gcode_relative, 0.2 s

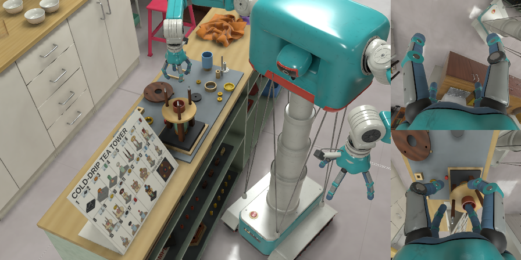R 309 -401 1066, 1 0 -100, 40 92 0, 61, tips 0 -37 123, 37 0 123, 0 37 123, -37 0 123. L 404 398 1214, 0 0 -100, 0 -100 0, 126, tips 0 73 123, 73 0 123, 0 -73 123, -73 0 123. Base. Camera 1105 620 2118, -44 -52 -73, -73 69 -5

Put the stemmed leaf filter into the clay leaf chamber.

T1 G91 G1 X-27.6 Y-29.0 Z-13.6 A0.0 B0.0 C0.0 S60.9
